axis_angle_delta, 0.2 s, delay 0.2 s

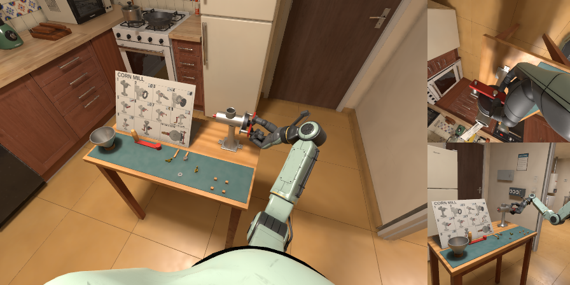R 687 224 164, 11 99 3, 5 3 -100, 11, tips 25 35 129, 24 76 131, 8 55 75, -13 52 67. Base. Head 31 49. Camera 97 40 739, 56 34 -75, 52 -85 0

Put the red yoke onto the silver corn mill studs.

position: 0.0 0.0 0.0; gripper: 2.1; thumb: -0.2 -0.6 0.0; index: -0.1 0.7 0.0; middle: 0.0 0.0 0.8; ring: 0.0 -0.4 0.9
base: 0.0 0.0 0.0
head: -0.1 0.0
